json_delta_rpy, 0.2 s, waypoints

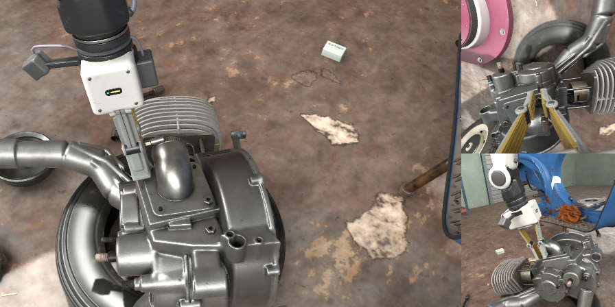R 418 -221 322, -22 -18 -96, 95 16 -25, 13. Camera 24 -275 871, 60 -11 -79, -4 -99 10

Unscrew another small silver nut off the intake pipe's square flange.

{"arm": {"position": {"x": -2.2, "y": -0.8, "z": 0.5}, "rotation": {"roll": 3.1, "pitch": 0.3, "yaw": 13.6}, "grip": 0.13}}
